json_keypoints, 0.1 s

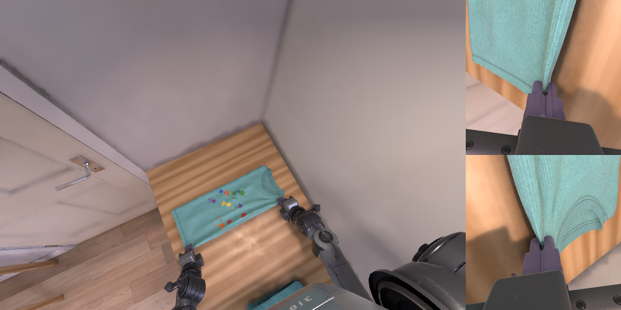R 252 -275 29, 56 1 -83, 83 0 56, 4. L 245 153 29, 56 -1 -83, -83 0 -56, 4. Base. Camera 211 -24 959, 33 -16 -93, -43 -90 0
{"right": {"points": [185.2, -275.8, 128.3, 242.2, -275.1, 22.0, 262.1, -275.2, 35.3]}, "left": {"points": [177.8, 154.0, 128.4, 234.5, 153.2, 22.0, 254.7, 153.2, 35.6]}, "base": [0.0, 0.0, 0.000]}

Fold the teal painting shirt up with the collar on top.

{"right": {"points": [179.0, -276.3, 125.3, 239.7, -275.6, 21.4, 256.1, -275.7, 32.9]}, "left": {"points": [171.8, 152.9, 126.2, 232.4, 152.8, 22.2, 248.8, 152.7, 33.6]}}
